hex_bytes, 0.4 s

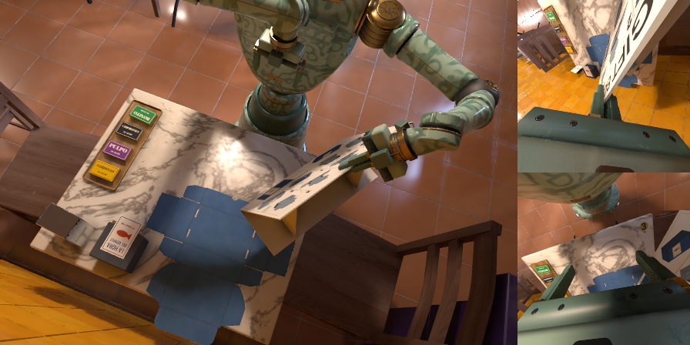R 112 749 623, 0 100 0, 90 0 -43, 110. L 260 695 317, -67 74 -7, 55 42 -72, 3. Base. Camera 1857, 8 92 39, 100 -8 0

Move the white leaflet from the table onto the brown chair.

80080080080080080000083896370B77D77B714FFF800800800
